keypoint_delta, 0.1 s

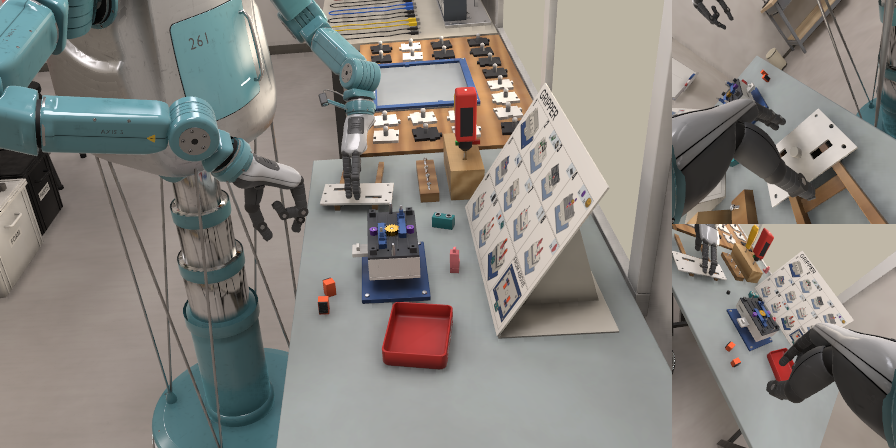R -133 581 981, 0 100 0, 93 0 38, 17, tips 15 24 124, 15 69 125, 7 44 74. L -23 747 1440, 0 100 0, 12 0 99, 96, tips 16 11 123, 24 -103 125, 6 -106 126. Base. Camera 1599, -4 51 86, 100 9 0

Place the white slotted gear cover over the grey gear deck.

R498499499497501498505501503t500500500i500500500m500500500 L500500500t500501500i500498500m500500500 B500500500
